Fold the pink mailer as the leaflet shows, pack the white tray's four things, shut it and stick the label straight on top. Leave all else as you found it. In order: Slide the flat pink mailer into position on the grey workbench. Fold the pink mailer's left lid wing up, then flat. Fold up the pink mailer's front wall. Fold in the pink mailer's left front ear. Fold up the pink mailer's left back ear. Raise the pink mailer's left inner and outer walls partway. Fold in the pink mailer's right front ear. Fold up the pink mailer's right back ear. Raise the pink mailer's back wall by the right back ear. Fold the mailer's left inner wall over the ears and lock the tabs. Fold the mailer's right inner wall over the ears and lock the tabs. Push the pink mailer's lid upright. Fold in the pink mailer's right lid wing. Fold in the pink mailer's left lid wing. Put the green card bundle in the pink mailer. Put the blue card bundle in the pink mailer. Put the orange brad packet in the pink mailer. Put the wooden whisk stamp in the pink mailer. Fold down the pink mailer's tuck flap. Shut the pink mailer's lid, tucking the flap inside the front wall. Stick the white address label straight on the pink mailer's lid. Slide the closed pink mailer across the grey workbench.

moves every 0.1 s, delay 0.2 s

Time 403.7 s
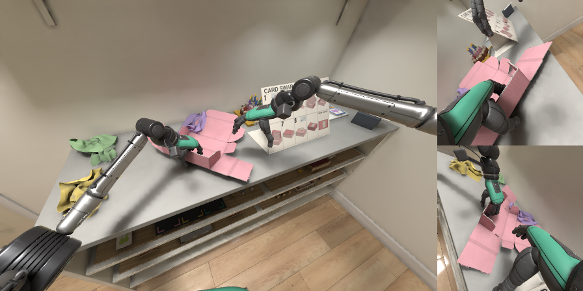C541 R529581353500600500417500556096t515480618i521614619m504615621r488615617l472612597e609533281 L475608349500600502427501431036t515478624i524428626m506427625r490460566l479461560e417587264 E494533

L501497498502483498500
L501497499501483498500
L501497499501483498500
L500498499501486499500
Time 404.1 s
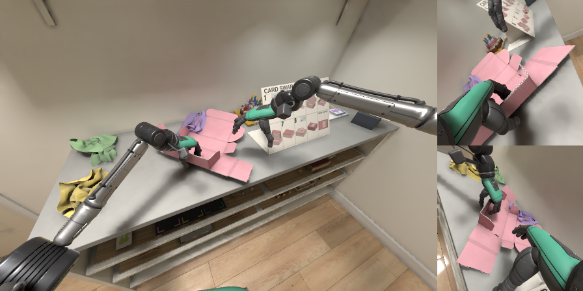C541 R529581353500600500417500556096t515480618i521614619m504615621r488615617l472612597e609533281 L475607349502600505447505416036t515478624i524428626m506427625r490460566l479461560e418590261 E494533

L500499499501493500500
hold
hold
hold
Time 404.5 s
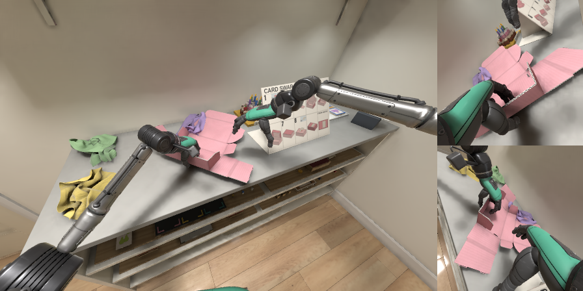C541 R529581353500600500417500556096t515480618i521614619m504615621r488615617l472612597e609533281 L475606349503600506461507408036t515478624i524428626m506427625r490460566l479461560e419591260 E494533

Lt500498500i500503500m500502500
Lt500495500i500506500m500505500
Lt500495500i500506500
Lt500495500i500507500m500505500
Lt500496500i500506500m500505500
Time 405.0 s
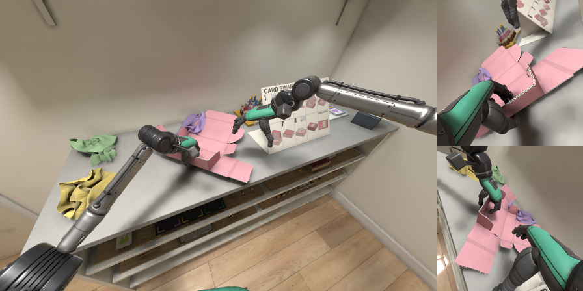C541 R529581353500600500417500556096t515480618i521614619m504615621r488615617l472612597e609533281 L475606349502600506460507409027t515474624i524433626m506431625r490460566l479461560e419591260 E494533

Lt500496500i500507500m500505500
Lt500496500i500507500m500505500
Lt500496500i500507499m500505500
Lt500495500i500507499m500505500
